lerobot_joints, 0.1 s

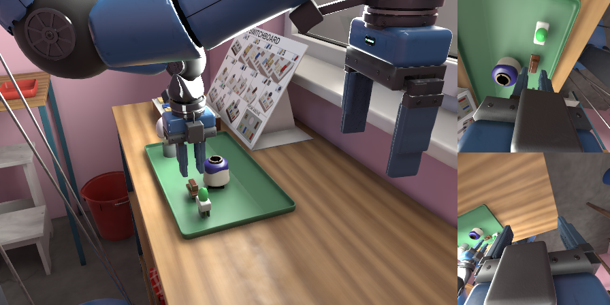R joints 9 26 89 0 -114 -9, 570 -295 279, 0 0 -100, 0 -100 0, 94. L joints -30 0 87 0 -88 -48, 383 43 75, -1 1 -100, -98 -21 0, 25. Torso joints 831. Base. Camera 356 -625 457, 14 87 -46, 99 -17 -2
{"right_j1.pos": 9.2, "right_j2.pos": 25.9, "right_j3.pos": 88.6, "right_j4.pos": 0.0, "right_j5.pos": -114.5, "right_j6.pos": -9.2, "right_grip.pos": 100, "left_j1.pos": -29.8, "left_j2.pos": -0.2, "left_j3.pos": 87.2, "left_j4.pos": -0.3, "left_j5.pos": -87.6, "left_j6.pos": -47.8, "left_grip.pos": 26, "t1.pos": 830.8, "forward.pos": 0.0, "left.pos": 0.0, "turn_left.pos": 0.0}

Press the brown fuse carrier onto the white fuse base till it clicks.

{"right_j1.pos": 9.2, "right_j2.pos": 25.9, "right_j3.pos": 88.6, "right_j4.pos": 0.0, "right_j5.pos": -114.5, "right_j6.pos": -9.2, "right_grip.pos": 100, "left_j1.pos": -30.2, "left_j2.pos": 0.0, "left_j3.pos": 84.7, "left_j4.pos": -0.2, "left_j5.pos": -84.8, "left_j6.pos": -47.7, "left_grip.pos": 26, "t1.pos": 830.9, "forward.pos": 0.1, "left.pos": 0.1, "turn_left.pos": 0.0}
